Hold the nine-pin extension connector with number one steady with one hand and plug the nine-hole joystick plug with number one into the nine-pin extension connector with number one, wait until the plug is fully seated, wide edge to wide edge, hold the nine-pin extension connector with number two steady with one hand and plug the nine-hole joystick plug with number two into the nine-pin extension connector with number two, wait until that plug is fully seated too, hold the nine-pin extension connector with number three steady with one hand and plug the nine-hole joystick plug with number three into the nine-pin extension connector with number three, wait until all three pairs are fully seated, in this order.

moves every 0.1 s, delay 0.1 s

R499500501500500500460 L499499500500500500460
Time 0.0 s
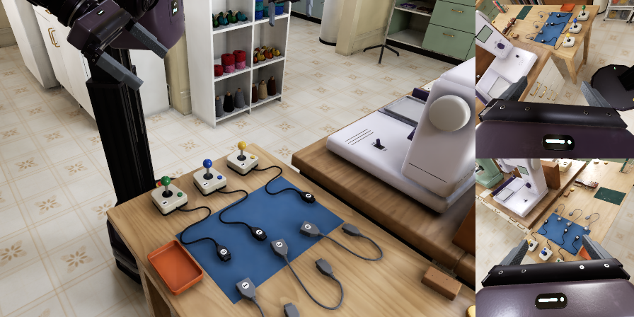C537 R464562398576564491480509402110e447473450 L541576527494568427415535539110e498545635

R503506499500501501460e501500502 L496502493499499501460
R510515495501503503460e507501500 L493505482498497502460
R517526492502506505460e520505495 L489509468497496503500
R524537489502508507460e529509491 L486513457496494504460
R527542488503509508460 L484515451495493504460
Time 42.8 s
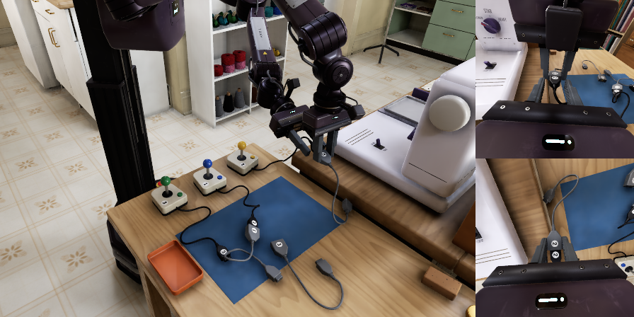C537 R554627419505600492414501449029e506521476 L551625424548529418414500450040e511569550

hold
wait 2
R503502492 L495491508
R505507481498500499500 L491483515
R498512473495498497500 L491480518499500499500
R488516468492496495500 L491482517
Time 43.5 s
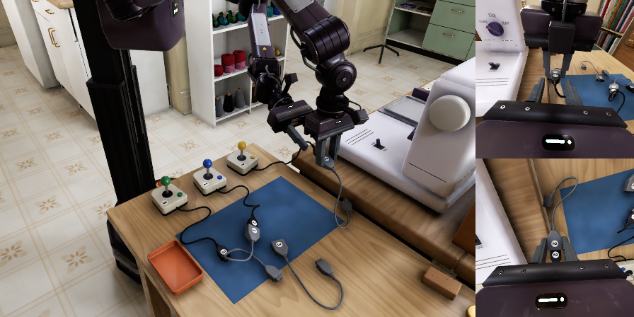C537 R556629415506599491414500449029e507524472 L549622428548530418414500450040e514566554

R480518466489496493500 L494488511
R476519467488495493500
R477519470489495493500
R481518475491497494500
R488518486494498497500
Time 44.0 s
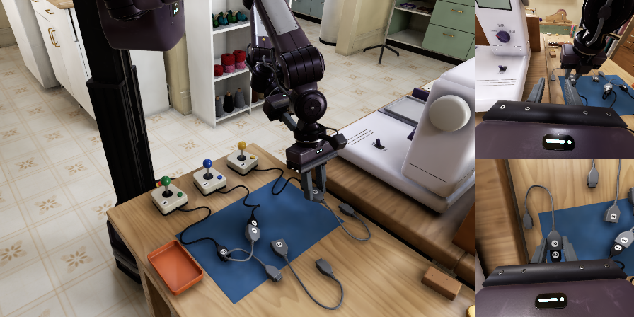C537 R546639397519595475418500442029e509533474 L546617432548529417414501450040e516563560

R495516496
R498513500
R499509501500500500518
R499504501
R499500501
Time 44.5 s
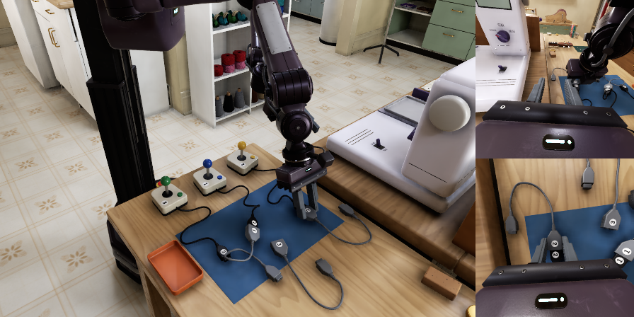C537 R543648393521593470420500441029e510540472 L547617432548529417414500450040e516563560

hold
hold
hold
hold
hold
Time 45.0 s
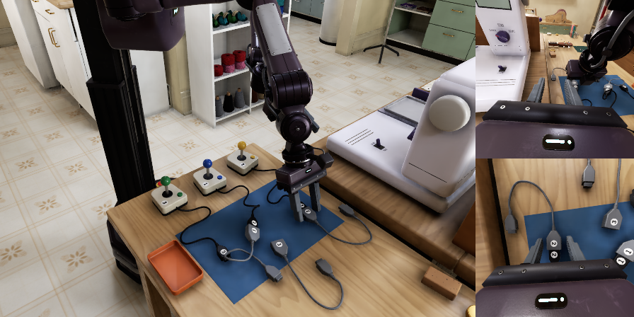C537 R543648393521593470419500441047e510540472 L546617432548529417414501450040e516563560

R498487502499500500493e499490501 L488498497500504500500
R495477502e498483504 L475497492501508499500
R486475498501500500500e498485502 L464495487501512498500
R475480492502501500500 L455494484501516498500
R466489485 L453495482502517498500
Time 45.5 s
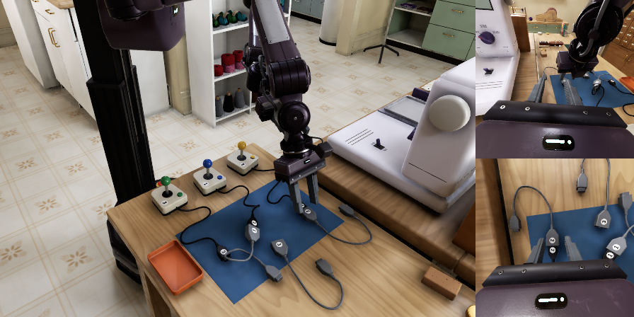C537 R541641392521593470419499441040e509534474 L537616428539529413408502460040e516562558

R460497480501501501500 L453495482502517498500
R457500478502502502500 L453494483502517498500
R456499478502502501500 L454495485502516497500e495498487
R456499479502501501500 L462496488501513498500e495505491
R456500480502501501500 L472496492501510499500e496505493
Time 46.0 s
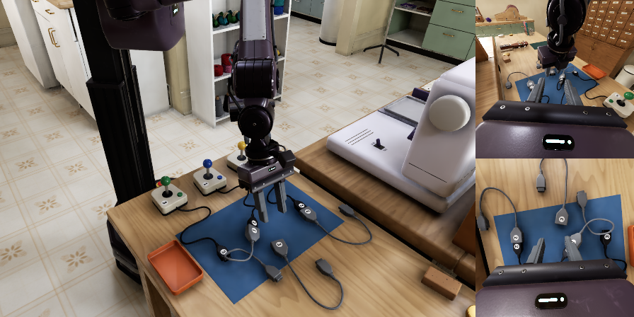C537 R519639381519594472418500443040e509533464 L511614418511531406401508491040e515558551

R457500479502501501500 L485497496501506499500
R459499479501502501500 L494498499500502500500
R465499483501502501500
R473500489501501501500 L500499502
R485499494
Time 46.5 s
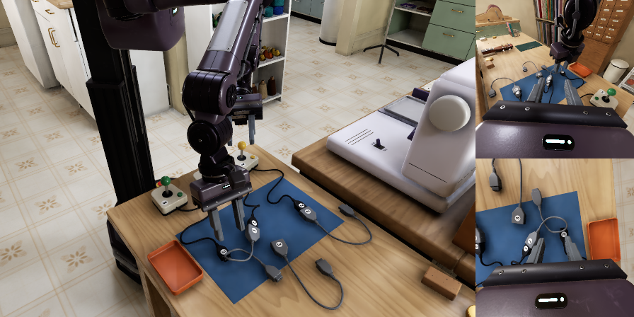C537 R497639369517595475416500445040e507535448 L504613415502532405400508501040e514559549

hold
hold
hold
R500511501501500500500
R500522500502500501500
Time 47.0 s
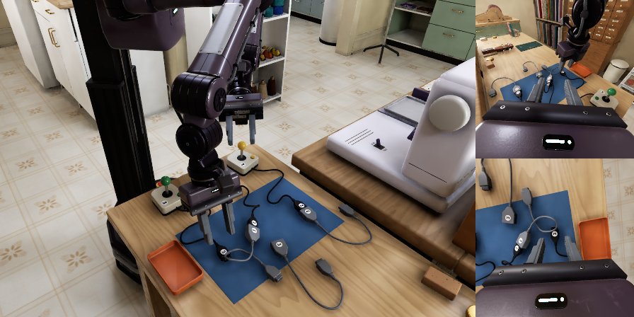C537 R494639367516596475416500446040e506536445 L504613415502532405400508501040e514559550

R501522499502500501500
R501517499501500501500
R501509497
R503503496
R504500494499500499500
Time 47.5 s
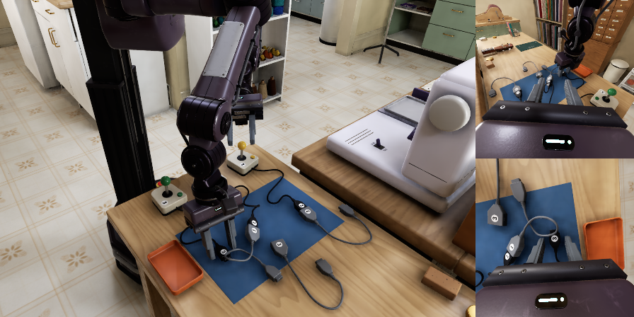C537 R494649366514596478416500445040e505542441 L504613415502532405400508501040e514559550

R504499492497500498500
R504498493495500497500
R503497495495500497500
R501497498497500498500
hold
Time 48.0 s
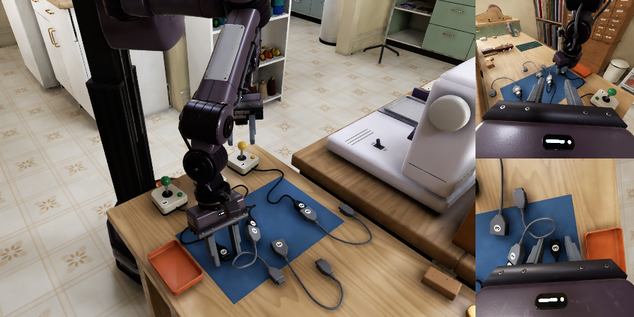C537 R497649362518594473416500446040e505543441 L504613415502532405400508501040e514559550

hold
hold
hold
R500499501499500500460
Re499497499
R499499502
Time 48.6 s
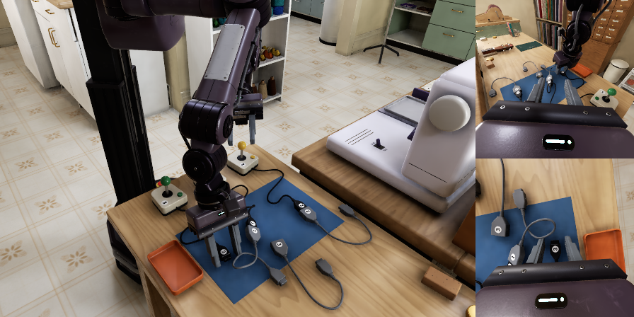C537 R497649362518594471416500446040e505543442 L504613415502532405400508501040e514559550

hold
hold
hold
hold
hold
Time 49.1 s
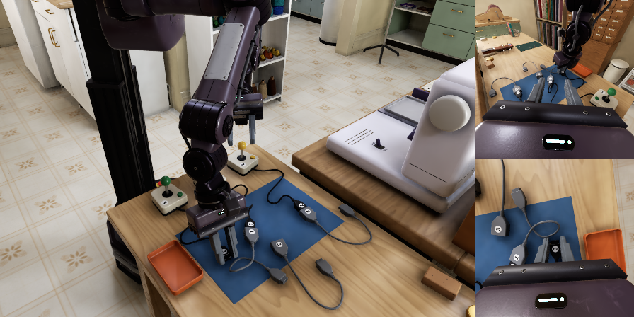C537 R497649362518594471416500446020e505542441 L504613415502532405400508501040e514559550

hold
R498488505501501499500
R497478510502502500500
R500475520504506500500
R503475530506510500500
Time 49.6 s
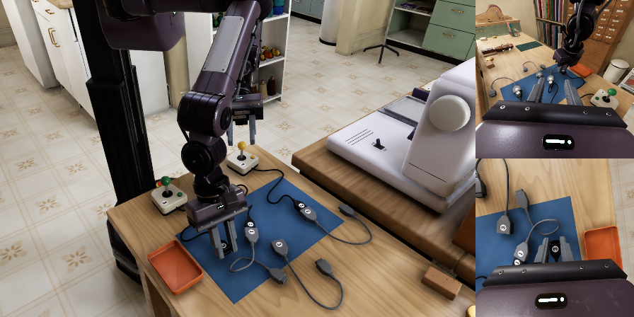C537 R497645364518594472415501447020e505538443 L504613415502532405400508501040e514559550

R505477535508513501500
R507479537509515501500
R507481538509515500500
R507482538510515500500
R507481538510515500500
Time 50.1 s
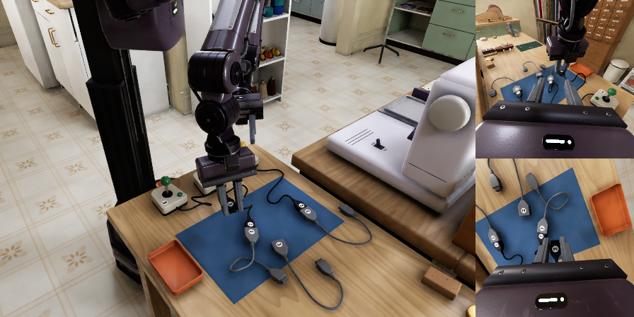C537 R500633383512598482405506470020e506525456 L504613415502532405400508501040e514559550

R508480538510515500500
R507481539509513500500
R506482538507511500500
R503486532505507501500
R501490524503503501500
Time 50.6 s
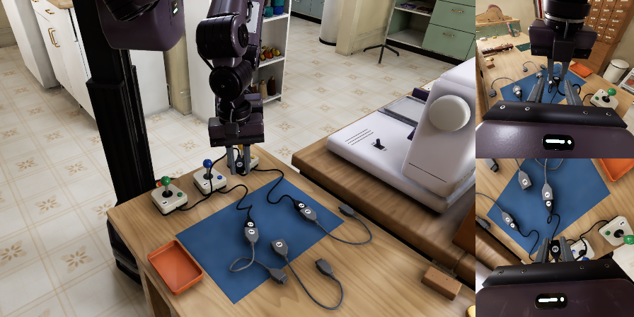C537 R504623403509599496400509497020e503513469 L504613415502532405400508501040e514559550

R500495513501501500500
hold
hold
hold
hold
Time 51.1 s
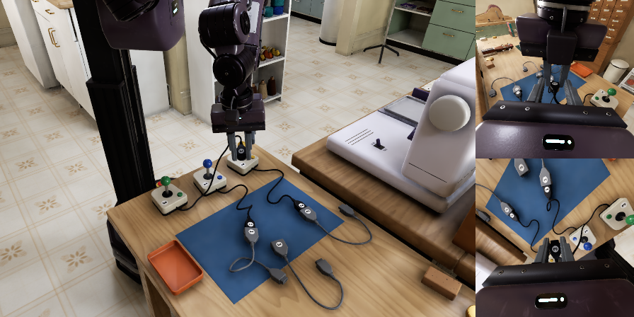C537 R504620410508600498400508501020e502511474 L504613415502532405400508501040e514559549

L499503501
L499508500500500499500
L499512499e495515497
L500512498499499499500e494520499
L500509499e495514498
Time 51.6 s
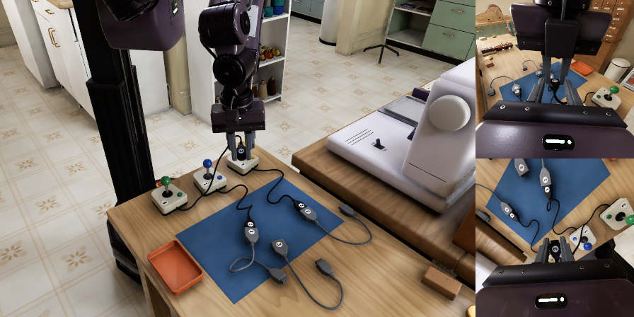C537 R504620410508600498400508500020e502511474 L504617414502532405400509501040e512563549

L499504499500500499500e497506497
hold
hold
L499499501
L499500501500500500460
hold
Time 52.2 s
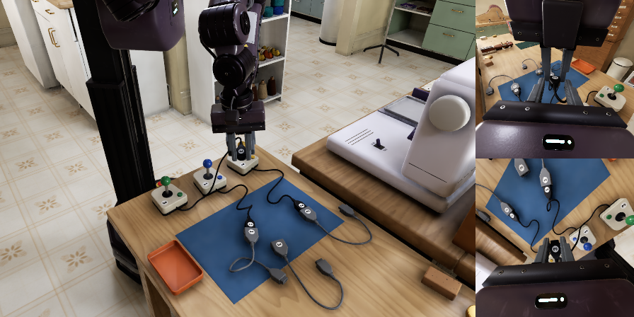C537 R504620410508600498400508500020e502511474 L504619413503532405401510500040e511566548

L499499501
hold
hold
hold
hold
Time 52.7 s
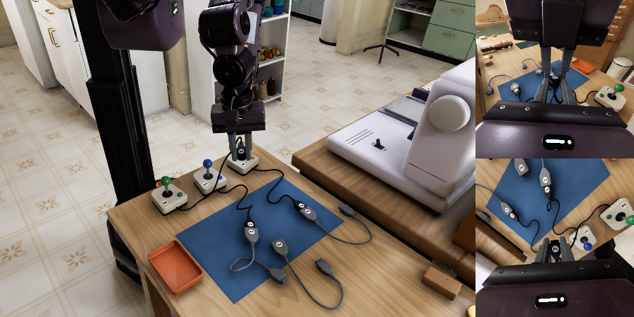C537 R504620410508600498400508501020e501511474 L504620413503532405401510500022e511566548

hold
hold
hold
R499499501500500500519
hold
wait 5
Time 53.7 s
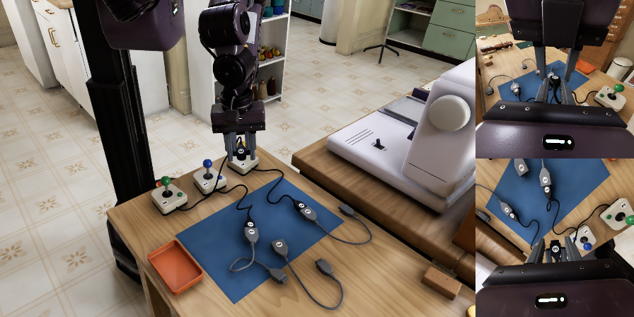C537 R504620410508600498400508501039e502511474 L504620413503532405401510500021e511566548

hold
R499498491500500500507
R500499479499500500500
R504504470496497500500e503506476
R509510466494494500500e506512479 L499499501
R515514466491492500500 L499499506
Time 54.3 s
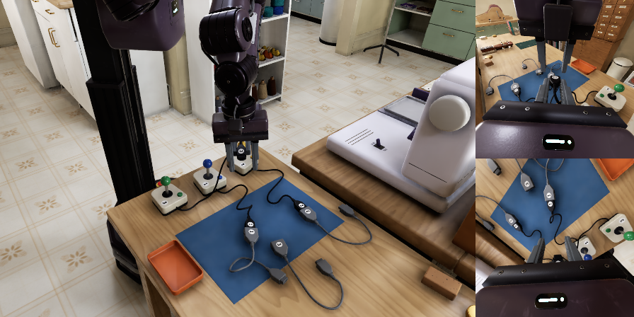C537 R506622399508600495400508497045e502512467 L504620413503532405401510500021e511566548

R519517468489491500500 L500498512500500501500
R520519470488490500500 L501497514
R520519470487489501500 L501498512500501501500
R520519468487489501500 L499499507
R520518469488490500500
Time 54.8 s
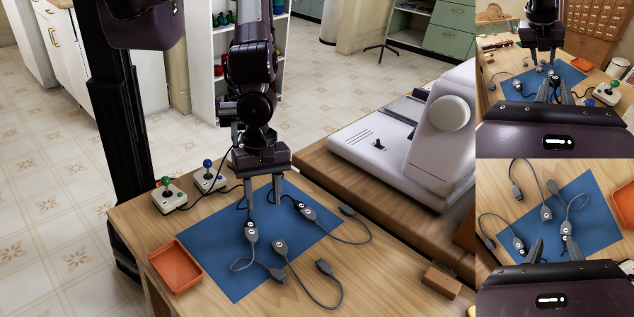C537 R517632381510597476403504477046e507525462 L505619418502532405400509501021e513565553

R517515475490492500500
R512511483493494500500
R506505492496496499500
hold
hold
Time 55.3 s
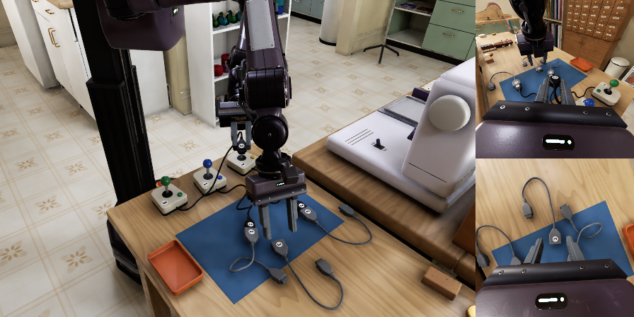C537 R524639370513593465406500465046e509536459 L504619418502532405400508501021e514565553

hold
R500507500
R500515498
R499518498
R499517499
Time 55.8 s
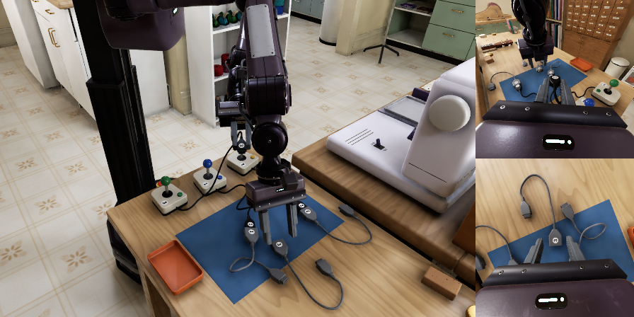C537 R525644369513593465406500465046e509538458 L504619418502532405400508501021e514565553

R500512500499500500500
R500507501
R499503501
R499500501
hold
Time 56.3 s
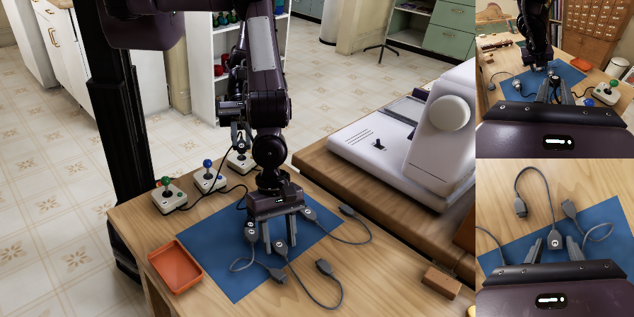C537 R525649369513593465406500465046e509543456 L504619418502532405400508501021e514565553

R499499501500500500460
R499499501500500500460
R499499501500500500460
hold
R499498501500500500460
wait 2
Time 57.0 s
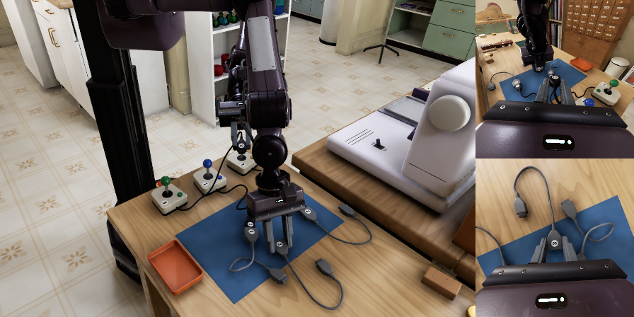C537 R525649369513593465406500465029e509543456 L504619418502532405400508501021e514565553

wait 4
R497488504501501500500 L499499497
R494477508502502500500 L499500492
R487472519506506499500 L499500490
R479472529510510499500 L499499491
R475473535512512499500e495468507 L499499495
